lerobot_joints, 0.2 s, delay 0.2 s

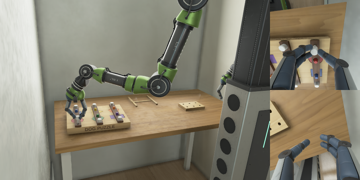R joints 24 -12 116 42 -105 93, 374 -275 103, 0 0 -100, -29 -96 0, 27, tips 0 -22 145, 12 21 146, -12 22 146. L joints 59 10 90 -15 -65 -155, 323 665 91, 0 -3 -100, 15 99 -3, 12, tips 0 15 144, 12 -14 147, -12 -14 147. Torso joints 716. Base. Camera -714 706 563, 90 -30 -31, -30 -95 4
{"right_j1.pos": 24.4, "right_j2.pos": -12.5, "right_j3.pos": 115.9, "right_j4.pos": 41.5, "right_j5.pos": -105.0, "right_j6.pos": 92.8, "right_grip.pos": 21, "right_thumb_x.pos": 0.0, "right_thumb_y.pos": -22.4, "right_thumb_z.pos": 145.2, "right_index_x.pos": 11.5, "right_index_y.pos": 21.5, "right_index_z.pos": 146.1, "right_middle_x.pos": -11.5, "right_middle_y.pos": 21.5, "right_middle_z.pos": 146.4, "left_j1.pos": 58.7, "left_j2.pos": 9.9, "left_j3.pos": 90.1, "left_j4.pos": -15.2, "left_j5.pos": -64.7, "left_j6.pos": -154.8, "left_grip.pos": 9, "left_thumb_x.pos": 0.0, "left_thumb_y.pos": 14.7, "left_thumb_z.pos": 144.5, "left_index_x.pos": 11.5, "left_index_y.pos": -14.4, "left_index_z.pos": 146.8, "left_middle_x.pos": -11.5, "left_middle_y.pos": -13.5, "left_middle_z.pos": 146.9, "t1.pos": 715.9, "forward.pos": 0.0, "left.pos": 0.0, "turn_left.pos": 0.0}

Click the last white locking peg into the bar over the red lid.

{"right_j1.pos": 24.3, "right_j2.pos": -12.4, "right_j3.pos": 115.9, "right_j4.pos": 41.5, "right_j5.pos": -104.9, "right_j6.pos": 92.9, "right_grip.pos": 21, "right_thumb_x.pos": 0.0, "right_thumb_y.pos": -22.5, "right_thumb_z.pos": 145.2, "right_index_x.pos": 11.5, "right_index_y.pos": 21.6, "right_index_z.pos": 146.0, "right_middle_x.pos": -11.5, "right_middle_y.pos": 21.5, "right_middle_z.pos": 146.4, "left_j1.pos": 58.8, "left_j2.pos": 10.5, "left_j3.pos": 85.5, "left_j4.pos": -15.2, "left_j5.pos": -61.7, "left_j6.pos": -154.0, "left_grip.pos": 0, "left_thumb_x.pos": 0.0, "left_thumb_y.pos": -1.4, "left_thumb_z.pos": 138.0, "left_index_x.pos": 11.5, "left_index_y.pos": -0.7, "left_index_z.pos": 141.7, "left_middle_x.pos": -11.5, "left_middle_y.pos": 0.1, "left_middle_z.pos": 141.3, "t1.pos": 715.8, "forward.pos": 0.0, "left.pos": 0.1, "turn_left.pos": 0.0}
